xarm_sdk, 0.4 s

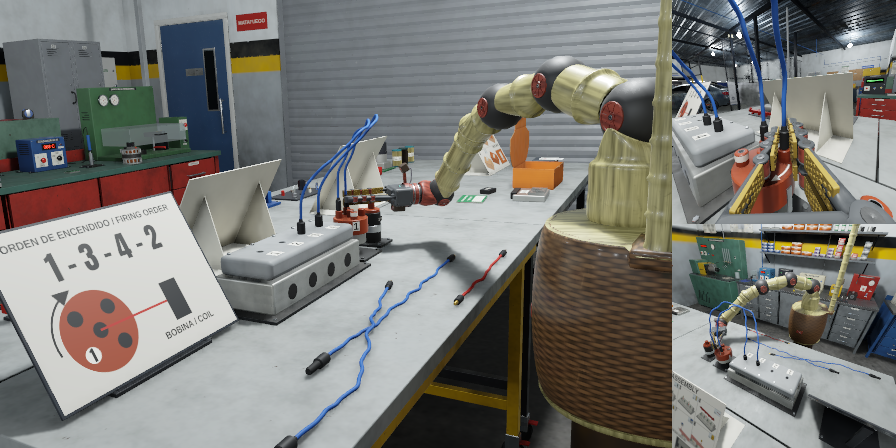R 819 -310 161, 72 69 1, 69 -72 1, 14. Base. Camera -94 1177 480, 53 -82 -22, -84 -54 -4
arm.set_servo_cartesian([818.9, -309.9, 160.8, 39.1, -89.4, -175.3])
arm.set_gripper_position(87)
base.move(0.0, 0.0, 0.0)

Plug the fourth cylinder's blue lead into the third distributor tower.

arm.set_servo_cartesian([817.8, -309.2, 160.7, 51.7, -89.6, -188.0])
arm.set_gripper_position(159)
base.move(0.0, -0.1, 0.0)
